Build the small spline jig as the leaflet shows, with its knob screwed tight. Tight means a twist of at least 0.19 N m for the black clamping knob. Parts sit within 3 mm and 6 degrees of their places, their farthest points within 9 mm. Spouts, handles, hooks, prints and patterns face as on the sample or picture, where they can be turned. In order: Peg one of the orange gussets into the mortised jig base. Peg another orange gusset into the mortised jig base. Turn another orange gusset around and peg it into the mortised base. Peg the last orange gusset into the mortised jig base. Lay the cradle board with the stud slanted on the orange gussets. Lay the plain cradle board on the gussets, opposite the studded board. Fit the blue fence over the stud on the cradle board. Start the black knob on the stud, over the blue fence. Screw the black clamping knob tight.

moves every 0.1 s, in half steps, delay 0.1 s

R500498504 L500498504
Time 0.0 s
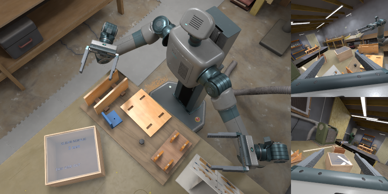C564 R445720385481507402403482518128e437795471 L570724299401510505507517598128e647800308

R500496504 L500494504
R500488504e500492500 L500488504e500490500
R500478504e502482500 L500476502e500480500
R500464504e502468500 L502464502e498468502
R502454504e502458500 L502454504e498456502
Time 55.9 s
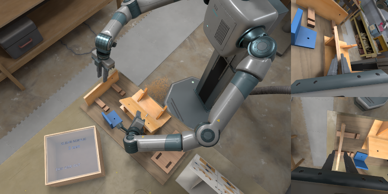C564 R443772410483597481574500432035e486725501 L495788365509560580550428549011e572730319

hold
R500500500
L504520500496500498500
L506518500496500498500
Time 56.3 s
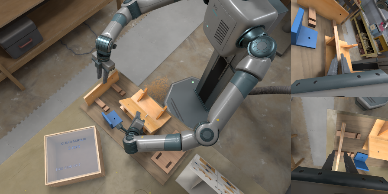C564 R443773410482597481574500433035e486726500 L495789364509560579550429549011e572730319

hold
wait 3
R498516498
R496538496
R491562493
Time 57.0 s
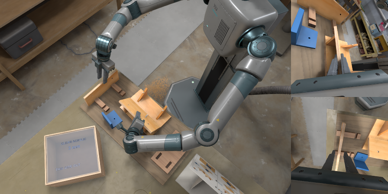C564 R443773410482597481574500433035e486726500 L495789364508560579550429549011e572730319

R489572489
R491566489500498500500
R491552491500498500488 L504516500
R494532494 L504508500498500498500
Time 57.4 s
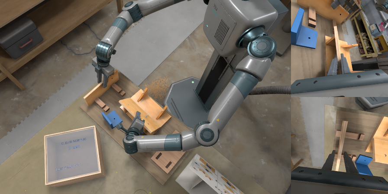C564 R441785408483597481574500433035e488730498 L495789364508560579550429549011e572730319

R498516498500500502476 L502500500500500500518
L502498500
R502500502
L502492504
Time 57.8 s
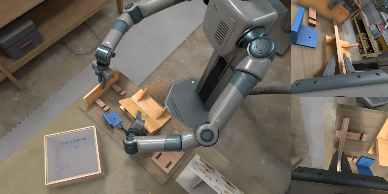C564 R440789407483597481574500433011e488731497 L495790364509560579550429549029e572731319

R502496502 L502494502
R502480502e499498492 L499484486
R502456502e496488494 L497468464
R510426501500502500500e490476497 L493448438
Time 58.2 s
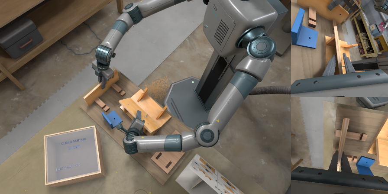C564 R440789407483597481574500433011e488731497 L495789364509560579550429549029e572730318

R520404502498504500500e486468499 L490436425496500502500
R546394500496514502500 L469434430489502509500
R568392501492524503500 L444440448475504518509
R590398497488540505500 L416454474458508529500
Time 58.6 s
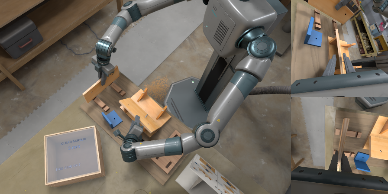C564 R443775407481596481572500431011e486727498 L492779352508562578551430550029e570723317

R602406494482552505500 L397466494441512539500
R611418487476562506500e499496492 L386478507431516541500
R617430481470570506500e493478488 L385488513427518542500
R617446477468572506500e487460481 L387502521431518537500
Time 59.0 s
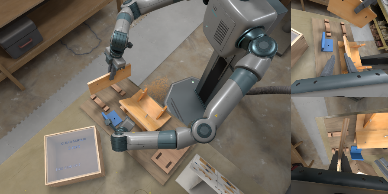C564 R457760406474594479555497417011e486726500 L478774348500579561564453561038e562712319

R616460473464574505500e486452471 L394518524438518531500
R614480469462572505500e491458457 L420532526455512519500
R612496463458572503500e497464440 L447538520475506512500
R609514460456570503500e504474427 L477530512488502505500
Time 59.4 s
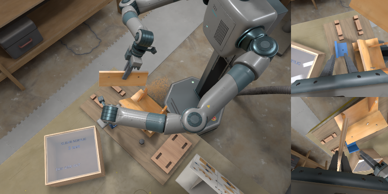C564 R476752402460588476516481403011e484719495 L459775351487595527576492564038e552706327

R609530456452568504500e514484415 L494516504
R605548452452566504500e523498406
R599566450450562504500e532508399
R586584449452556502500e539514401
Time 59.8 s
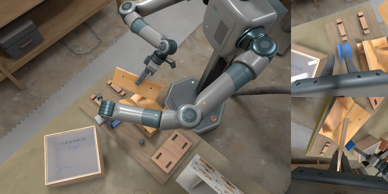C564 R496756394445579473474453416011e486716481 L454779353484597520578500563038e550707330

R574596450456548501500e543518406
R559604455464536501500e540508417
R545602460472526500500e536496425
R530586472482514499500e526484442 L502498504
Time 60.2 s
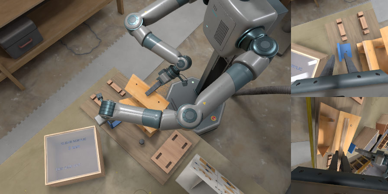C564 R509772385435571472453434442011e493719463 L454780353484597520578500563038e550707330

R517564485e517482461
R506536496e507486481
Re501492492
hold
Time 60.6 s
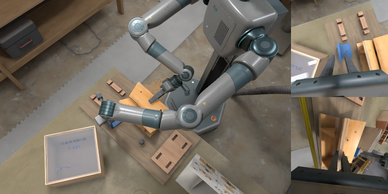C564 R513785381433568471450429450011e497716455 L454780353484597520578500563038e550707330

hold
hold
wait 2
R502498504
hold
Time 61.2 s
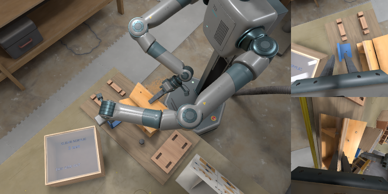C564 R513785381433569471450430450011e497716455 L454780353484597520578500563038e550707330

hold
R506502502498502502500e503496492
R510506501e505490486
R510506501e507484481
R508506503e501480488
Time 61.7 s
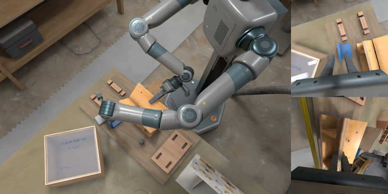C564 R513786381433568471450429451011e498715454 L454780353484597520578500563038e550707330

R507506508e501480490
R507506510e501482490
R509508509e501482490 L502498506
R509510509e501484490
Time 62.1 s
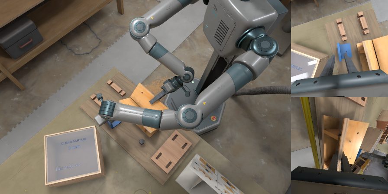C564 R515788381433568470450429451011e499712451 L454780353484597520578500563038e550707330

R509516511502500498500e502496496
R509520513e502506500
R509522513e500510504
R507522512
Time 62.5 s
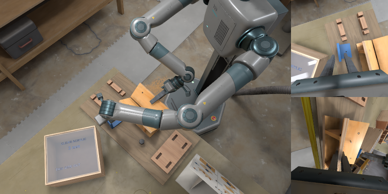C564 R515788382432567470450428452011e499710449 L454780353484597520578500563038e550707330

R505520510506500496500
R503518508
hold
hold
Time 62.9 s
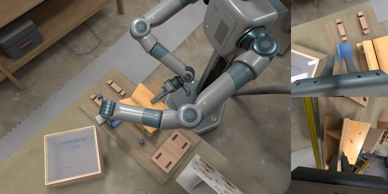C564 R516789382433568470450429451011e499710449 L454780354484597520578500563038e550707330

L498514506
L495534510
L491558515
L487568517500500502500
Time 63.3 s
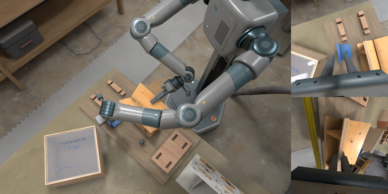C564 R516789382433568470450429451011e499710449 L454783354484597520578500563038e549709331

L489562515
R503514508 L493550515500500502486
R502506506502500500500 L497526508
R502500504500500500518 L500512506500500500467
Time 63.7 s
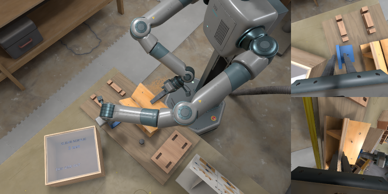C564 R516789382433568470450429451011e499710449 L452793356484597520578500563024e547714336

R502498504 L500500504
R500494502
hold
R502494504 L500494504
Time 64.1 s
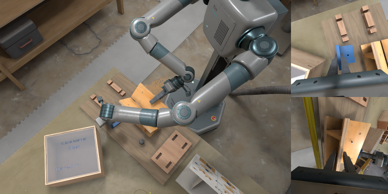C564 R516789382433568470450429451029e499710449 L452794357484597521578499563011e547715337

R515484509 L500474502
R531468516 L502448502
R550450524e510462473 L504408502
R559438532e510448469 L508378505498502500500
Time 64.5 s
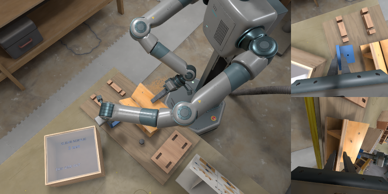C564 R518786384433568470450429451029e499710449 L451790357484597520578500563011e547713336

R541436543500500500500e495458492 L521358510494510504500
R512444555500498496500e472470532 L535354517488520507500
R467456571499494490500e437466589 L554362524481534511500
R434464583497490482500e416450637 L567370531473548512500
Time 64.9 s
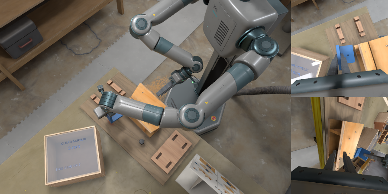C564 R524776391434569470449430450029e499703447 L455767358482597517582505557011e550703329

R411472591496486474500 L581384534463560515500
R405478592496482468500 L591398539457566513500
R404480588495480464500 L601420540455570511500
R406482583493478462500e455432756 L608442542454570507500
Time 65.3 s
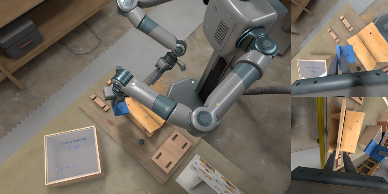C564 R509772405448577463443437447029e484693474 L468748363476597503594523524011e557690319

R406484583493478460500e483430748 L612472544452572504500
R404484584493476460500 L614500545450572502500
R402484584493478460500 L614532543448570498500e500482500
R402482584493480464500 L609560542448568496500e489498509
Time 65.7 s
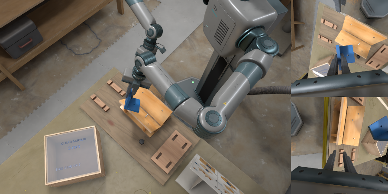C564 R493770420472585456438449441029e479682516 L487743370470594486594526477011e562682315

R402480580494484472500 L599586537449564492500
R405478573494488478500e534464598 L591606531453558490500
R422480560497492486500 L574618522461546489500
R443486546 L557620516471534492500
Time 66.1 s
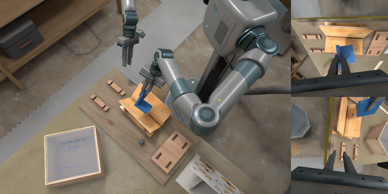C564 R476767433491587451435457437029e485671541 L503758377465589471578510439011e559684318

R472492526 L535602507481522493500
L520578500490512497500
L510546497
R504498500
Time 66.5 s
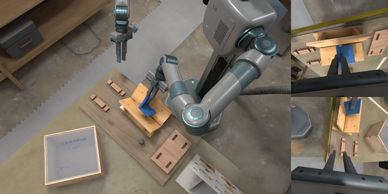C564 R470766438494587450435459436029e487671548 L509775378464587466570500428011e555694322

R504498500
L502498500
hold
hold
hold
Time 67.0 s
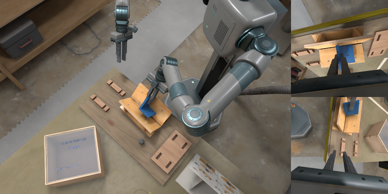C564 R470765438493587451435459436029e487671548 L509777378464587466570500428011e555696322

R504498498
R506500496 L502498498
hold
hold
R502498500
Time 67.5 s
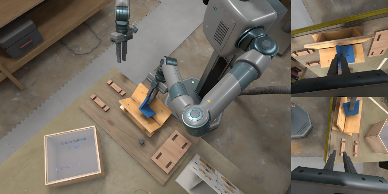C564 R470766438493587451435459436029e487671547 L509777377464587466570500428011e555696322

hold
hold
L504506500
L506514500
R504498500 L504516500
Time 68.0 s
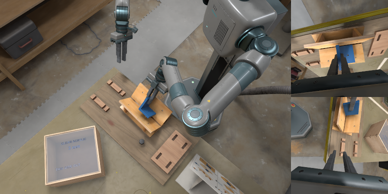C564 R470766438493587451435459436029e487671547 L509778377464587466570500428011e555696322

L500512496
L495510492
L493512488
L491516487
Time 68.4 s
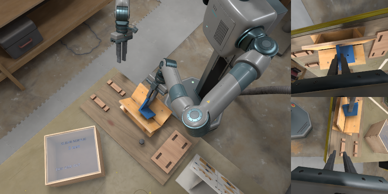C564 R470766438493587451435459436029e487671547 L508780377464587466570500428011e555698322

L489518487
L489518489
L493514490
L498508494
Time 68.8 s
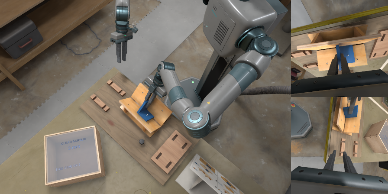C564 R470766438493587451435459436029e487671547 L506784375464587465570500428011e556700321

hold
hold
hold
L502500498
L502498500500500500519
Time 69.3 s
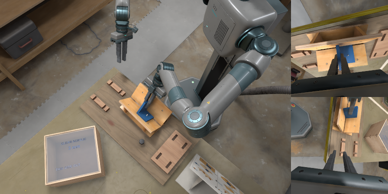C564 R470766438493587451435459436029e487671547 L506784374465587465570499428011e556700321

hold
hold
hold
L504494502
L511478507
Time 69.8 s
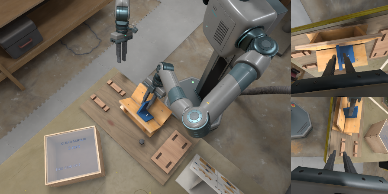C564 R470766438493587451435459436029e487671547 L506784374465587465570499428030e556700322

L519458515
L528434524e490462505
L532418526502498502500e490452507
L525402510508486503500e504442494
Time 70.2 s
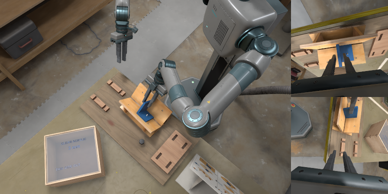C564 R470766438493587451435459436029e487671547 L508779376465587465570499428030e555697322

L517396487515472507518
L505398462525454510500
L500410446531440512500
L495428436535430513500
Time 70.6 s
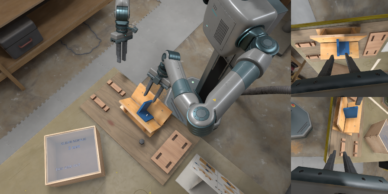C564 R470766438493587451435459436029e487671547 L511764377466588466576505435046e558687318

L491446434535426513500
L491462434535424513500
L489476437533424512500
L489490437531422512500e546512468
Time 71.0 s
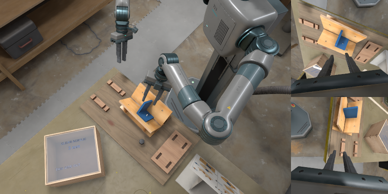C564 R470766438493587451435459436029e487671547 L509752365472592473595522479048e569685310

L489500439529422510500e538512475
L489512441529422508500
L490518443529422506500
L490526447527420506500
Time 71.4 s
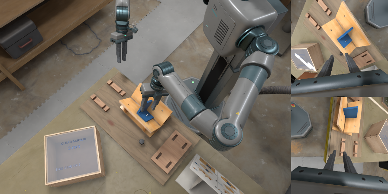C564 R470766438493587451435459436029e487671547 L507751354479595478592527528048e577687305

L490532449524420504500
L492538452522420504500
L493542454522420502500
L493546456520418502500
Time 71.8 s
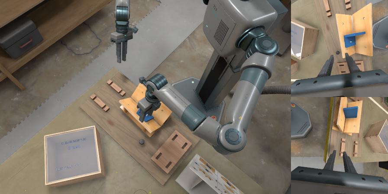C564 R470766438493587451435459436029e487671547 L505756345485598485567521571048e581692302

L493550460520418500500
L493554460518418499500
L493560460518420497500e500532504
L493570460516420495500
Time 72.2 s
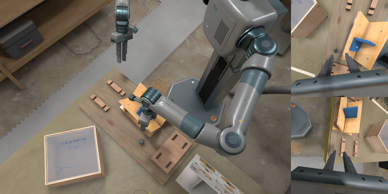C564 R470766438493587451435459436029e487671547 L504764339491599490531512594048e583699302

L493580460514420495500
L493590462512428493500
L493594462508440495500
L496584472504460496500
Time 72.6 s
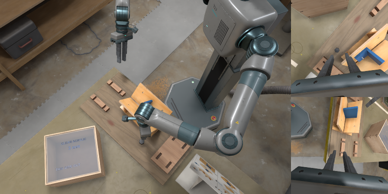C564 R470766438493587451435459436029e487671547 L502778331498600498479502598048e583705303

L499566482502476498500
L501538492
L502516498
hold
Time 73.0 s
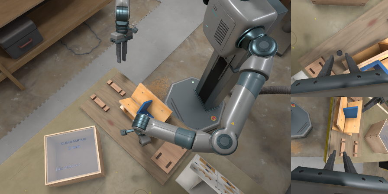C564 R470766437493587451435459436029e487671547 L501791327501600500461500592048e582711305

hold
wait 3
L500496502
hold
hold
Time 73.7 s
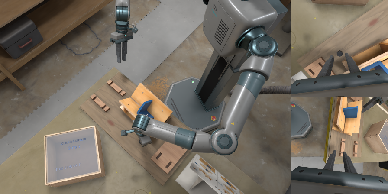C564 R470766438493587451435459436029e487671547 L501792327500600500461500592048e582712305

L502498502
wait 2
L502522502500502500500
L502546502500504502500
L502562502
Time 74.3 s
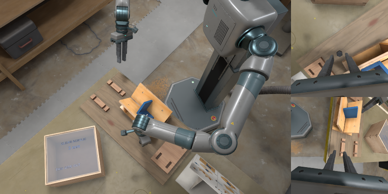C564 R470766438493587451435459436029e487671547 L501792327500600500461500592048e582712305

L502558500500502502492
L502540502
hold
L502504500498500500500
